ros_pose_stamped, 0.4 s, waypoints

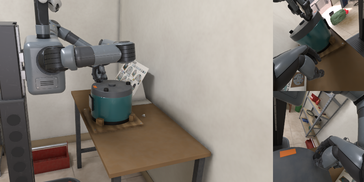R 358 154 235, 0 -1 -100, -65 76 -1, 18, tips 17 30 123, 25 65 125, 6 64 124, -13 40 59. L 409 329 114, 1 0 -100, -17 99 0, 29, tips 17 -24 123, 26 -70 125, 6 -69 124, -13 -40 67. Base. Camera 5 -1300 682, 36 87 -33, 93 -37 5
right_pose: {position: {x: 0.3577, y: 0.1537, z: 0.2346}, orientation: {x: 0.346, y: -0.938, z: 0.007, w: 0.002}}
right_gripper: {position: 0.0180}
right_thumb: {thumb_x: 0.0168, thumb_y: 0.0304, thumb_z: 0.1233}
right_index: {index_x: 0.0252, index_y: 0.0654, index_z: 0.1251}
right_middle: {middle_x: 0.0056, middle_y: 0.0644, middle_z: 0.1245}
right_ring: {ring_x: -0.0133, ring_y: 0.0402, ring_z: 0.0589}
left_pose: {position: {x: 0.4093, y: 0.3291, z: 0.1142}, orientation: {x: -0.086, y: 0.996, z: 0.001, w: 0.004}}
left_gripper: {position: 0.0290}
left_thumb: {thumb_x: 0.0167, thumb_y: -0.0240, thumb_z: 0.1234}
left_index: {index_x: 0.0256, index_y: -0.0697, index_z: 0.1246}
left_middle: {middle_x: 0.0056, middle_y: -0.0692, middle_z: 0.1241}
left_ring: {ring_x: -0.0131, ring_y: -0.0400, ring_z: 0.0666}
base: {forward: 0.0000, left: 0.0000, turn_left: 0.000}

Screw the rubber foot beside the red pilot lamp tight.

right_pose: {position: {x: 0.3596, y: 0.1543, z: 0.2332}, orientation: {x: 0.060, y: -0.998, z: 0.006, w: 0.000}}
right_gripper: {position: 0.0032}
right_thumb: {thumb_x: 0.0187, thumb_y: 0.0478, thumb_z: 0.1180}
right_index: {index_x: 0.0242, index_y: 0.0534, index_z: 0.1218}
right_middle: {middle_x: 0.0056, middle_y: 0.0558, middle_z: 0.1214}
right_ring: {ring_x: -0.0132, ring_y: 0.0412, ring_z: 0.0577}
left_pose: {position: {x: 0.4104, y: 0.3299, z: 0.1137}, orientation: {x: -0.086, y: 0.996, z: 0.001, w: 0.003}}
left_gripper: {position: 0.0292}
left_thumb: {thumb_x: 0.0166, thumb_y: -0.0238, thumb_z: 0.1234}
left_index: {index_x: 0.0258, index_y: -0.0691, index_z: 0.1246}
left_middle: {middle_x: 0.0056, middle_y: -0.0694, middle_z: 0.1241}
left_ring: {ring_x: -0.0132, ring_y: -0.0400, ring_z: 0.0667}
base: {forward: 0.0001, left: 0.0000, turn_left: 0.000}
